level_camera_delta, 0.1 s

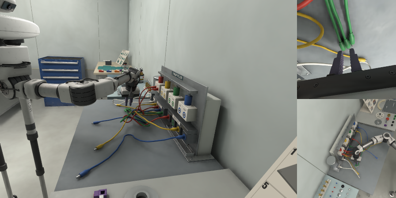R -111 389 1042, -14 94 32, -93 -1 -37, 17. Base. Camera 1240, 2 32 95, 100 -5 0

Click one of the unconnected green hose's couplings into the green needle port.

R496520495500495500500 B500500500
